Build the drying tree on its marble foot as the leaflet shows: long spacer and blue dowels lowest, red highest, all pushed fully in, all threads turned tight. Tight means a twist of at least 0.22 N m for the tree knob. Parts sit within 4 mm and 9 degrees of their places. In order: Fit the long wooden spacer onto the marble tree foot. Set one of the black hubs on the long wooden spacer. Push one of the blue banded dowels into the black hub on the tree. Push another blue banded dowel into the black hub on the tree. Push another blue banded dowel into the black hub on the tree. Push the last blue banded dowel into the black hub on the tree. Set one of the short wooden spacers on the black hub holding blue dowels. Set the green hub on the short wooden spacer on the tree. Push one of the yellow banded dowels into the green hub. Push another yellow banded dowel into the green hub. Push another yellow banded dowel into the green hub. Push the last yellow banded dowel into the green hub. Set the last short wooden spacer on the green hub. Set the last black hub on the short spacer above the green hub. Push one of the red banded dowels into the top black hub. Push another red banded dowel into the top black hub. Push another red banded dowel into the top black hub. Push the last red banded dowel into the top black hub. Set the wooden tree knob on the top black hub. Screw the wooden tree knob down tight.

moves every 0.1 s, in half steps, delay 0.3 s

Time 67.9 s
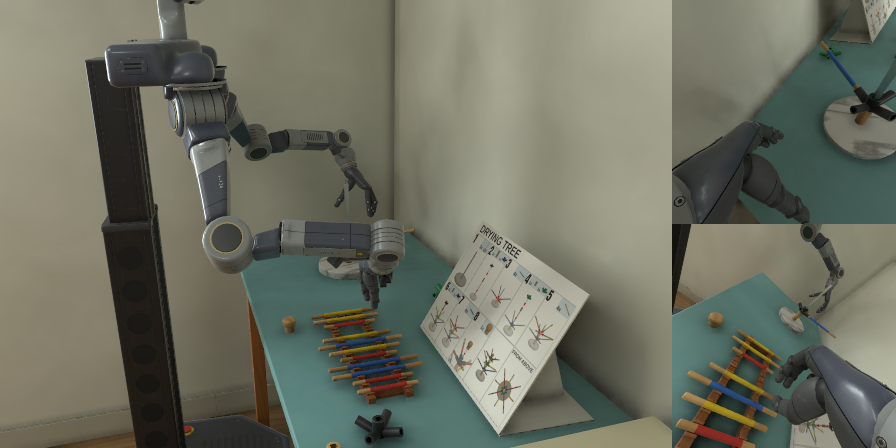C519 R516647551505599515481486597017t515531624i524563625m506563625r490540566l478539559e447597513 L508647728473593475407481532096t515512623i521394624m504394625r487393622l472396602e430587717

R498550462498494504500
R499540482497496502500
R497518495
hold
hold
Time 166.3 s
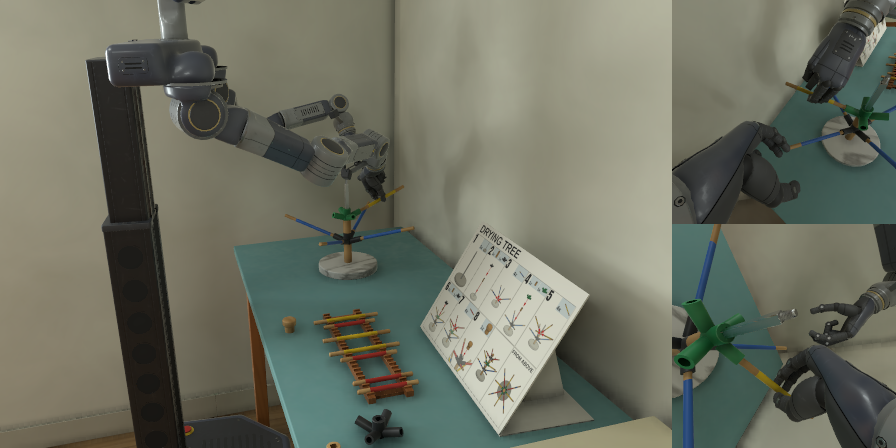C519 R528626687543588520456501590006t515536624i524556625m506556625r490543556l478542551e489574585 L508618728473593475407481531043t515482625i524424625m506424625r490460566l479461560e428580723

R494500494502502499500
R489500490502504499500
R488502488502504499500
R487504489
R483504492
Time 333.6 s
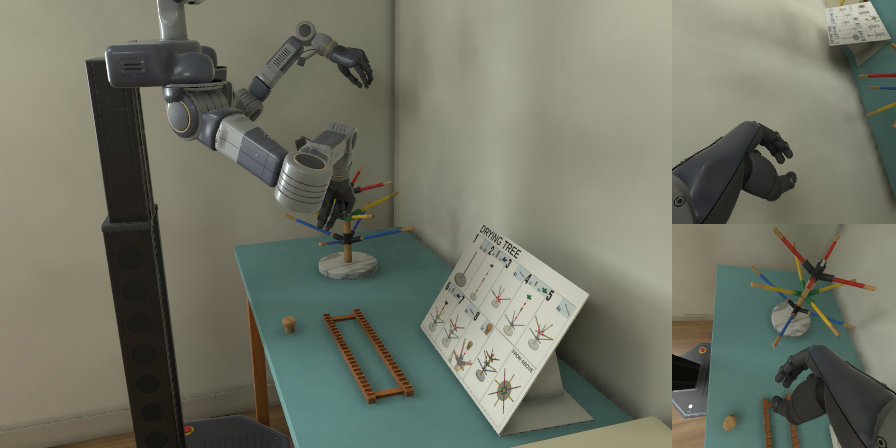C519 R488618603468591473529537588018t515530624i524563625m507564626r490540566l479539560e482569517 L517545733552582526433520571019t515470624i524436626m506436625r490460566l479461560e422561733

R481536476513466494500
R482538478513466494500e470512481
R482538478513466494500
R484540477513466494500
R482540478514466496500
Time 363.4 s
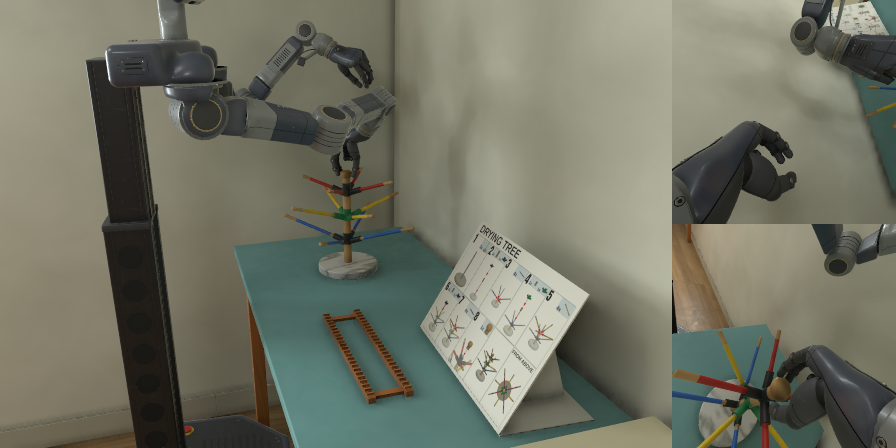C519 R503602674500600500424500564036t515521625i524572626m506572625r490540566l479539559e492557592 L517545733552581526433520571019t515470624i524436626m506436625r490460566l479461560e422561733

hold
R498498497
Rt500503500i500498500m500498500
Rt500507500i500494500m500495500
Rm500495500
Rt500506500i500494500m500495500
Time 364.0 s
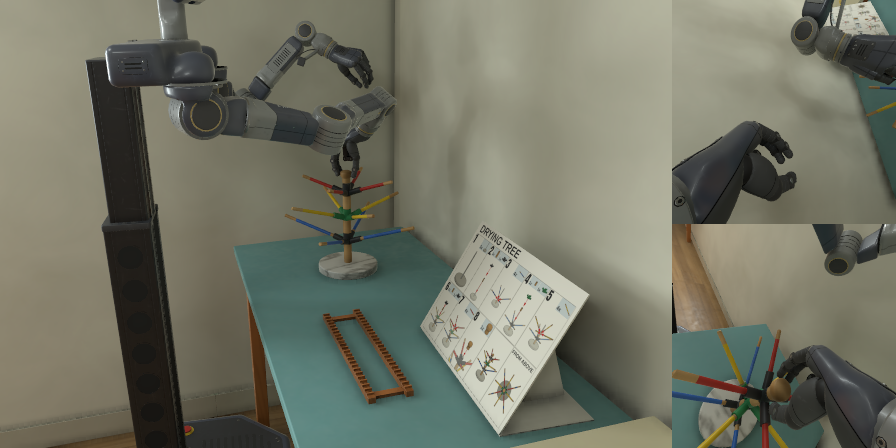C519 R503603675500600500424500565036t515521625i524572626m506572625r490540566l479539559e492557592 L517545733552582526433520571019t515470624i524436626m506436625r490460566l479461560e422561733

R498498497500502500500t500503499i499498499m500499499
Rt501508498i499496499m500497499r500500499l500500499
R498500497500502500500t501514496i499494498m500495498r500500497l500500497
R498498497499528498500t502516496i499492498m500493498l501500497
R498498497499562498500r500500497
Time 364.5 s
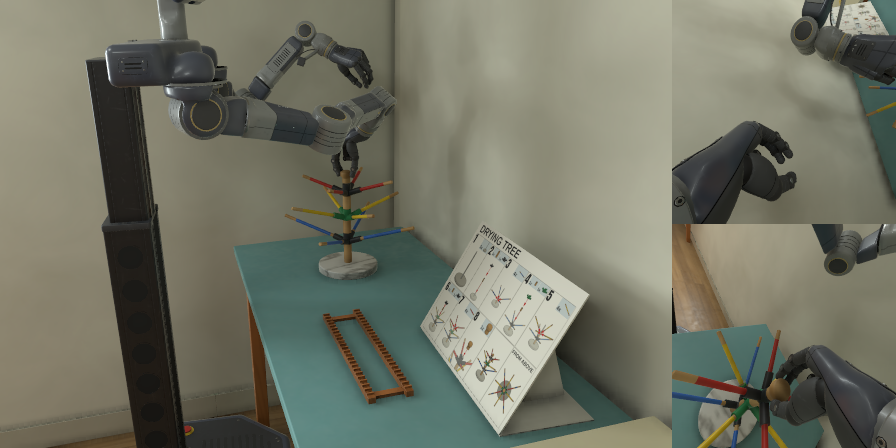C519 R503603675500600500424500565027t515525625i524568626m506568626r490540566l479539559e492557592 L517545733552582526433520571019t515470624i524436626m506436625r490460566l479461560e422561733

R498498497502582499500i499491498r500500497l501501498e523524423
R498498497502588499500r500500497l500500498
R498498497501590502500r500500497l500500498
R496498498501590502500r500500497l500500498
R497498499500588500500
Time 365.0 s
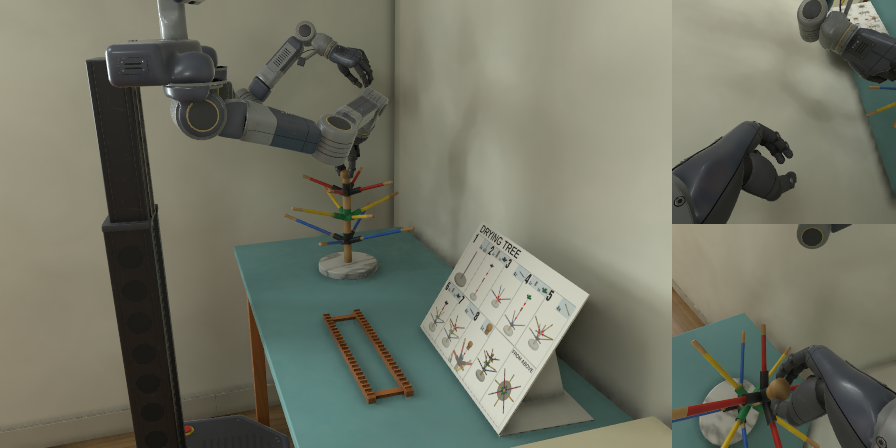C519 R503603675501600499454501589025t515527625i524567625m506567625r490540562l479540556e495562580 L517545733552582526433520571019t515470624i524436626m506436625r490460566l479461560e422561733

R499498498500586500500i498492498r500501498l500501498
R499498498500588500500
R499498498500592500500
R499498498500594500500r499501499l500501499
R499498498500596500500
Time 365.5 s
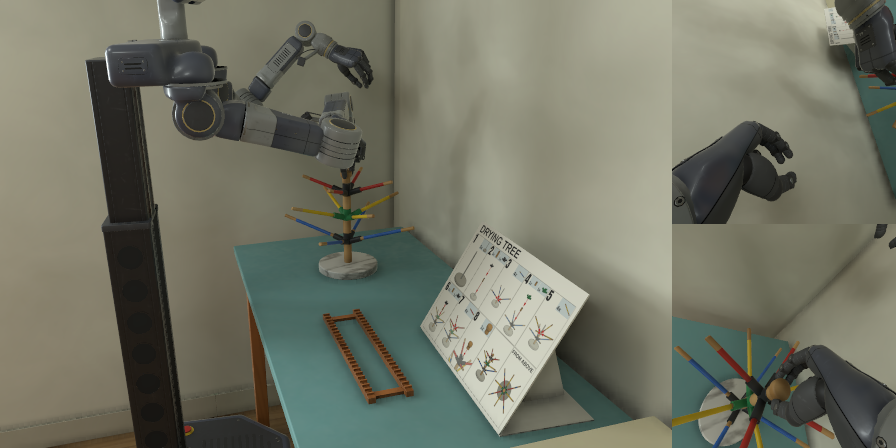C519 R503603675500600499534501594025t514527625i525567626m506567625r491540558l479540553e498561572 L517545733552582526433520571019t515470624i524436626m506436625r490460566l479461560e422561733

R499498498499598498500e471492583
R499498498499598498500r500502499
R501498497499590498500
R501498497500556500500
R500498496498520501500
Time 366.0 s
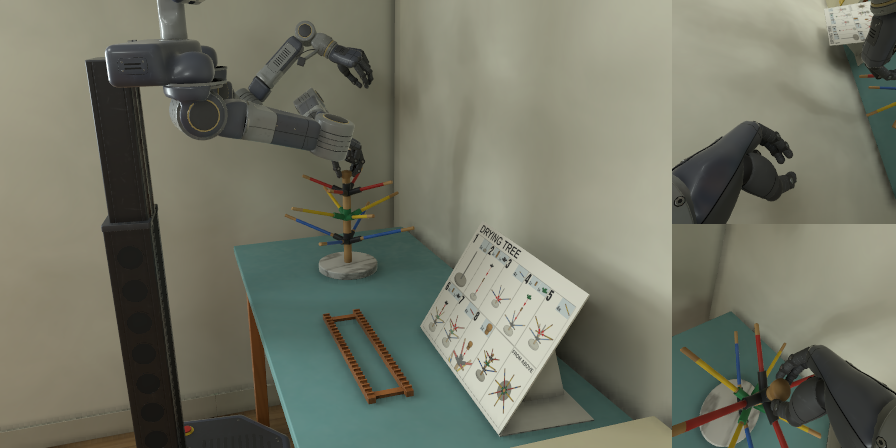C519 R502603675500600500594500534025t514527625i524567625m506567625r490541557l478542551e493560588 L517545733552582526433520571019t515470624i524436626m506436625r490460566l479461560e422561733

R500498496498504501500t505516496
hold
Rt503512497i499494498m500495498
Rt500504499i500498499m500499499
R501498497500492500500t499499500i500501500m500501500e506492494
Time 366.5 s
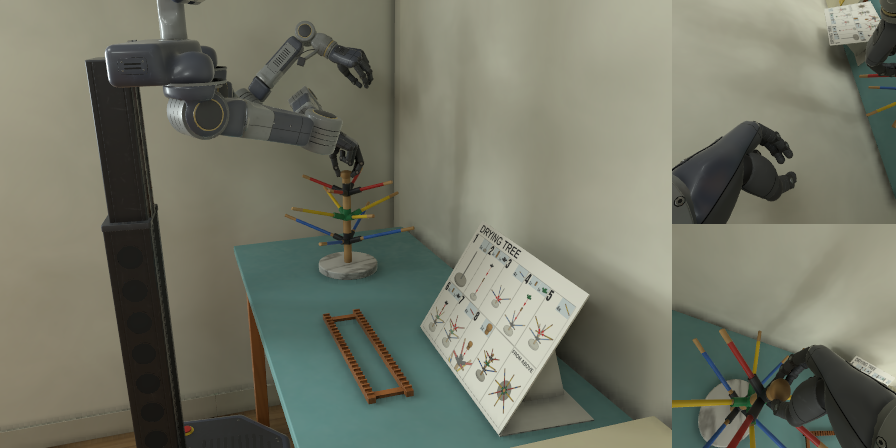C519 R502603675500600500600500492025t514526625i524567625m506567625r490543556l478542551e487560599 L517545733552582526433520571019t515470624i524436626m506436625r490460566l479461560e422561733

R501498497500458500500t499498500i500502500m500503500e524496462
R498500497500422500500t499498500i500504500m500504500
R497500495500404500500t500497499i500505500m500505500e538508416
R499500494501400502500t500496499m500503500r500498504l501498502
R497500495501400502500t501498500r500499504l500498505
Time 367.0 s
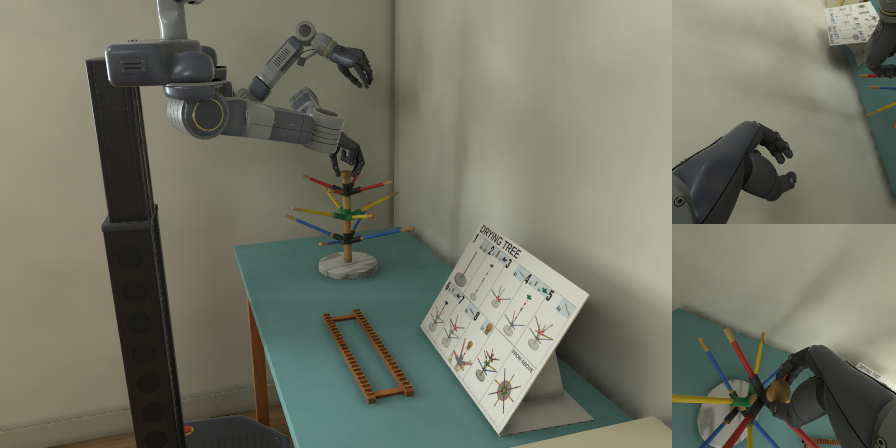C519 R503602675500600500600500505029t514524625i524568625m506568625r490543556l478542551e489559596 L517545734552581526433520571019t515470624i524436626m506436625r490460566l479461560e422561733

R496498498501400502500r500498507l500499504e515506437
R496498500500406500500l500499503e512494451
R499498498503414501500r500499505l500500502
R499498498503416501500i499500500r500500502e501504490
R499498498501416502500r500500502l501500502
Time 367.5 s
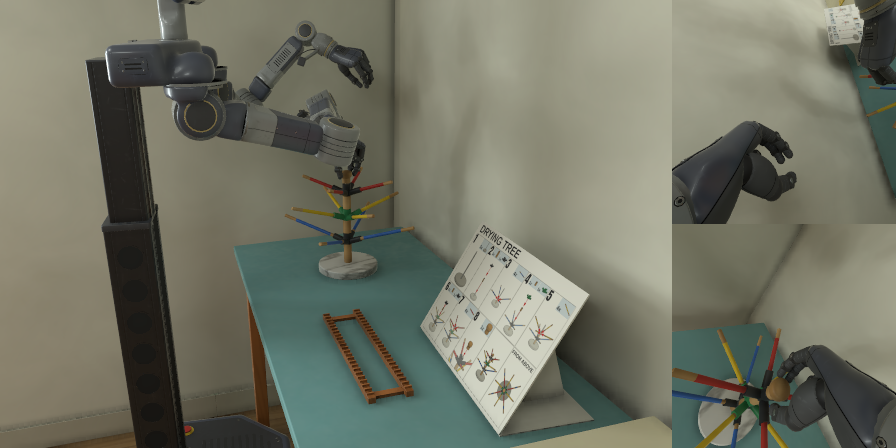C519 R503603674500600499557501582037t514520624i524573625m506573625r490541561l478540555e497561575 L517545733552581526433520571019t515470624i524436626m506436625r490460566l479461560e422561733

R498498497501416502500l501499502
R496500498501412502500l500500502
R497498499500410500500l500500501
R497498499502414499500
R498498497502420499500
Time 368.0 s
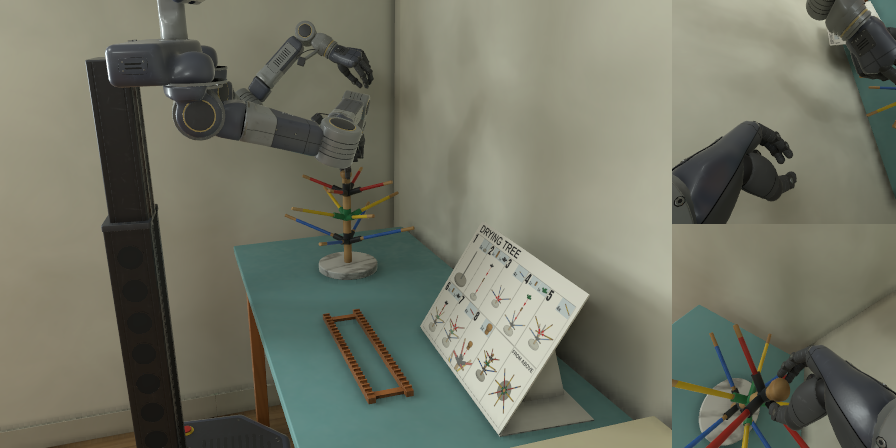C519 R503603674500600499481501598037t515520625i523573625m506573625r490540566l479539558e497562574 L517545733552582526433520571019t515470624i524436626m506436625r490460566l479461560e422561733

R498498497500440500500
R496498498500470500500
R497498495
hold
hold
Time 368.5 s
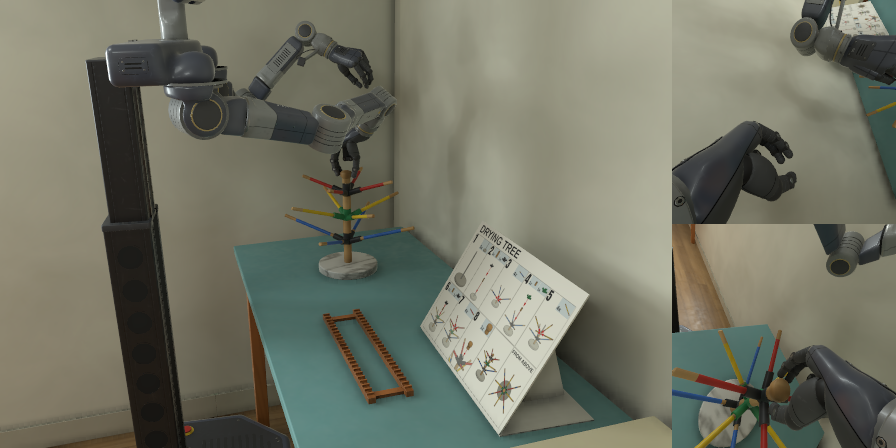C519 R503603675500600500420500560037t515520625i523573625m506573625r490540566l479539559e491556595 L517545734552582526433520571019t515470624i524436626m506436625r490460566l479461560e422561733

hold
Rt500505500i500496500m500496500
R498500497500502500500t500506500i500495500m500495500
Rt500506500i500495500
Rt500505500i500495500m501495500
